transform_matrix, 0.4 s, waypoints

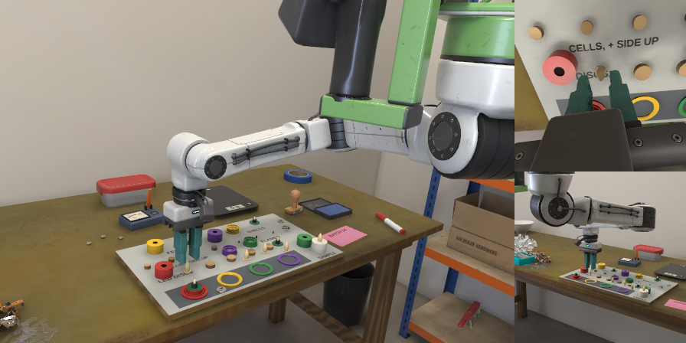R 818 70 799, 0 0 -100, -17 -98 0, 23. Camera 247 626 1234, 56 -77 -29, -79 -60 7
matrix: 0.985 -0.173 0.003 0.818 -0.173 -0.985 -0.003 0.070 0.004 0.002 -1.000 0.799; gripper: 0.023

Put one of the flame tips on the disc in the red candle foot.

matrix: 0.985 -0.173 0.004 0.818 -0.173 -0.985 -0.003 0.070 0.004 0.003 -1.000 0.772
